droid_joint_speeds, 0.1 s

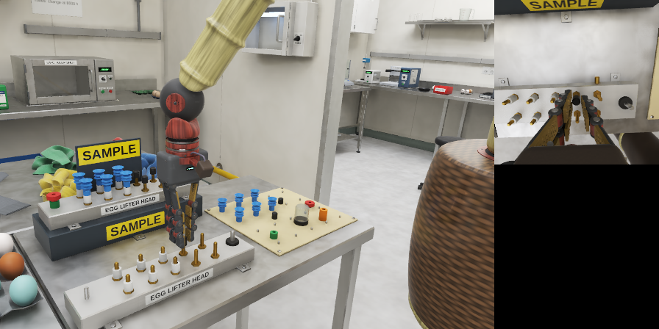R joints -45 40 33 73 0 33 41, 478 455 933, -1 0 -100, 7 -100 0, 17. Torso joints 411. Base. Camera -159 793 1319, 75 -59 -31, -60 -80 5

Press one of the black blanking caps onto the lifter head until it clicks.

[0.00, 0.02, -0.01, -0.01, 0.00, 0.01, 0.00, 0.79, 0.000, 0.000, 0.000, 0.00]
